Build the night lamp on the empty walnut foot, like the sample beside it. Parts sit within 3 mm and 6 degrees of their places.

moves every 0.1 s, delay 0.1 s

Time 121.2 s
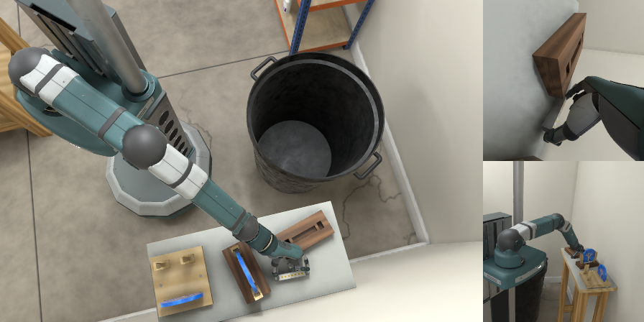C574 R532771239515562423598500519053t516501624i515593625m506544573e443675309

R489475507
R486473510
R485474511
R486479509
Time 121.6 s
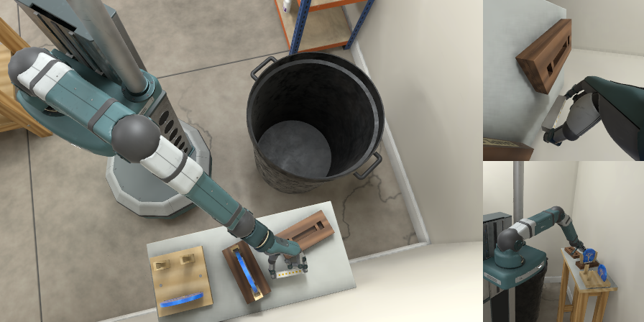C574 R528761242515562423598500519053t516501624i515593626m506544571e442663310

R490484506
R494490503
hold
hold
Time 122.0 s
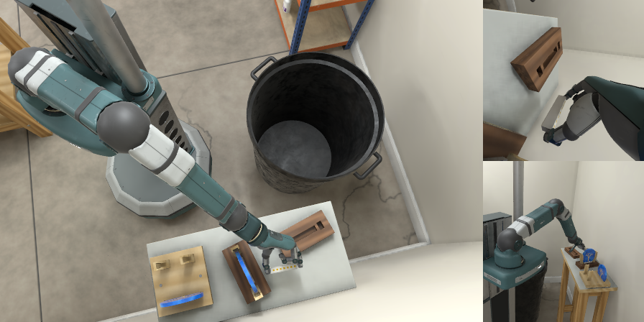C574 R524754245515562423598500519053t516501624i515593626m506544571e439654312

R499500499
hold
B503500505
B512500517
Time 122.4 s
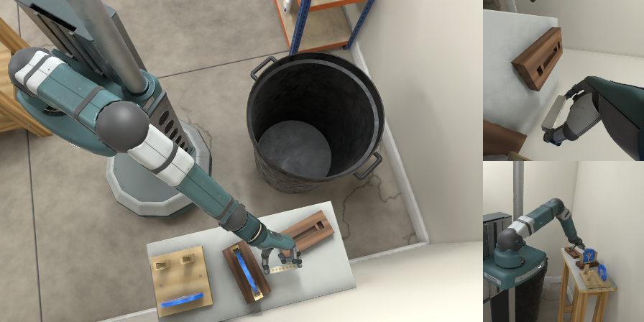C574 R524754245515562423598500519053t516501624i515593626m506544571e439654311

B525501534
R500500500 B538502550
B546502561
Rt499503500m500500499 B550503565
